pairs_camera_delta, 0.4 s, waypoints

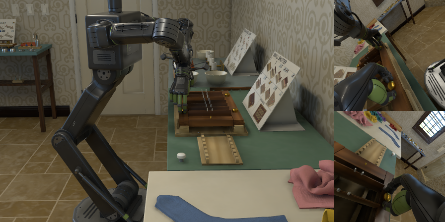R 71 -8 1765, 2 96 29, -19 29 -94, 27, tips 15 26 124, 24 68 126, 6 68 125, -10 40 66, -21 39 60. L 74 -85 2010, 2 96 29, -3 -29 96, 27, tips 15 -26 124, 24 -67 125, 7 -68 125, -10 -40 66, -21 -39 60. Base. Camera 588, -2 -95 -30

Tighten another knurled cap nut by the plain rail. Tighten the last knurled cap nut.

R: position x=+0 y=+0 z=+0 rotation rx=+0.0 ry=+0.0 rz=+0.0 grip=-10 thumb thumb_x=+0 thumb_y=+3 thumb_z=+0 index index_x=+0 index_y=-6 index_z=+0 middle middle_x=+0 middle_y=-5 middle_z=+0 ring ring_x=+0 ring_y=+0 ring_z=+0 little little_x=-1 little_y=+0 little_z=+0 | L: position x=+0 y=+1 z=+0 rotation rx=-0.1 ry=+0.1 rz=+0.0 grip=-7 thumb thumb_x=+0 thumb_y=-3 thumb_z=+0 index index_x=+0 index_y=+4 index_z=+0 middle middle_x=+0 middle_y=+4 middle_z=+0 ring ring_x=+0 ring_y=+0 ring_z=+0 little little_x=+0 little_y=+0 little_z=+0 | base forward=+0 left=+0 turn_left=+0.0
